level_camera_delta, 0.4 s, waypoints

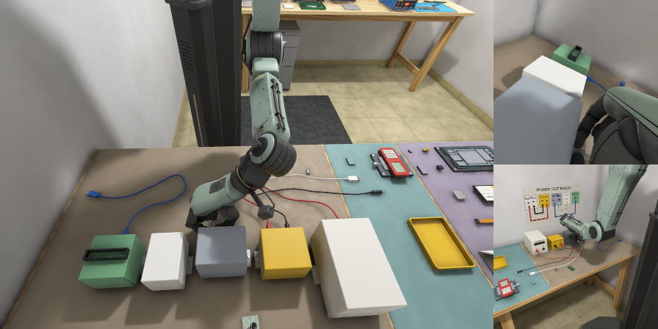R -73 540 241, -4 98 -20, -100 -3 4, 0, tips 21 42 128, 26 68 132, 8 54 76, -13 52 67. Base. Camera 564, 2 76 65, 100 -3 0

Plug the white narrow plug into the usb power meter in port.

R502499492500502500499t505519490i503481487m500500500r500500500 B500500500
